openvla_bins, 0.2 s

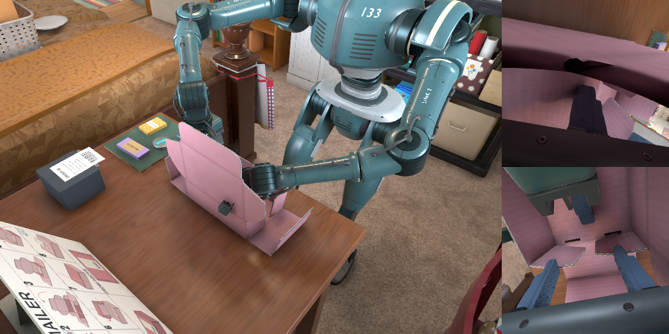R -117 -16 961, 5 68 73, -66 57 -49, 70. L -89 54 980, -57 13 81, -48 -86 -20, 0. Base. Camera 724, 0 -73 -68

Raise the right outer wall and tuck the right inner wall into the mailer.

126 131 128 120 124 132 147 131 125 121 128 128 128 0 128 128 128
